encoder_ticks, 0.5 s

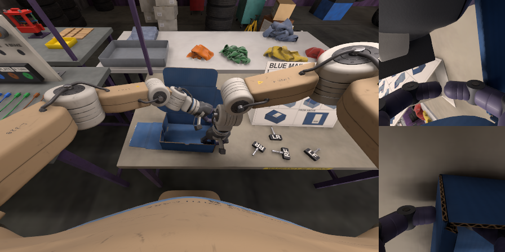R joints 93 10 -112 102 -66 -8 90, 359 -106 23, 9 5 -99, -1 100 5, 5, tips 0 -12 129, 0 9 130. L joints 76 4 -95 68 -27 13 52, 434 -147 110, 2 -84 -55, 23 54 -81, 2, tips 0 10 128, 0 -8 129. Torso joints 493. Base. Head 0 55. Camera 94 0 551, 57 0 -82, 0 -100 0
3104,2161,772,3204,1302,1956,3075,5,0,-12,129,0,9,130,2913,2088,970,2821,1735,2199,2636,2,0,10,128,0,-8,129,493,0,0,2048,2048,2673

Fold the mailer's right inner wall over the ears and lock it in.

3086,2160,762,3192,1317,1942,3059,0,0,-1,125,0,-14,110,3134,2081,904,2960,1420,2061,2842,30,0,23,130,0,-23,130,504,0,0,2048,2048,2673
